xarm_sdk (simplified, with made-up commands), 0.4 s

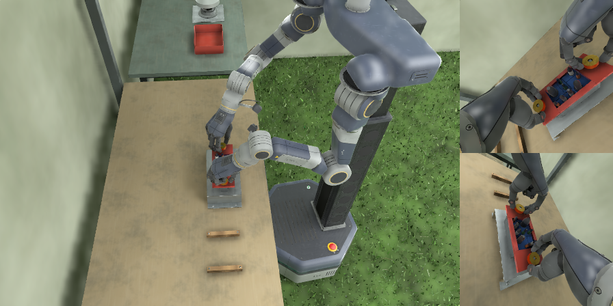R 432 11 106, 0 0 -100, 77 64 1, 28, tips 15 25 125, 24 67 126, 7 68 126, -10 40 66, -21 39 59. L 454 163 107, 0 0 -100, -96 29 0, 28, tips 15 -25 124, 24 -67 125, 6 -69 125, -10 -41 66, -22 -39 60. Base. Camera 572 900 1154, -12 -62 -77, -98 20 -1
right.set_servo_cartesian([431.5, 11.4, 106.0, 179.7, -0.1, 130.0])
right.set_gripper_position(245)
right.move_thumb(14.8, 25.1, 124.5)
right.move_index(23.6, 67.4, 125.8)
right.move_middle(6.5, 68.0, 125.8)
right.move_ring(-9.8, 40.4, 66.4)
right.move_little(-21.3, 38.8, 59.4)
left.set_servo_cartesian([453.6, 163.3, 107.3, -179.9, -0.2, -107.1])
left.set_gripper_position(249)
left.move_thumb(15.3, -24.8, 124.1)
left.move_index(24.0, -66.9, 125.1)
left.move_middle(6.2, -68.7, 124.9)
left.move_ring(-10.3, -40.5, 65.8)
left.move_little(-21.5, -39.0, 59.5)
base.move(0.0, 0.0, 0.0)

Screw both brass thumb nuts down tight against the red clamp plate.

right.set_servo_cartesian([431.5, 11.0, 104.2, 180.0, 0.1, 130.4])
right.set_gripper_position(77)
right.move_thumb(15.9, 33.6, 122.7)
right.move_index(22.8, 61.7, 124.1)
right.move_middle(6.5, 62.2, 124.2)
right.move_ring(-9.8, 40.4, 65.4)
right.move_little(-20.6, 38.9, 59.5)
left.set_servo_cartesian([453.5, 163.6, 105.6, -179.9, -0.2, -107.1])
left.set_gripper_position(196)
left.move_thumb(15.4, -29.1, 124.1)
left.move_index(24.1, -67.2, 125.0)
left.move_middle(6.2, -68.2, 125.0)
left.move_ring(-10.4, -40.7, 65.7)
left.move_little(-21.3, -39.0, 60.1)
base.move(-0.2, 0.2, 0.0)
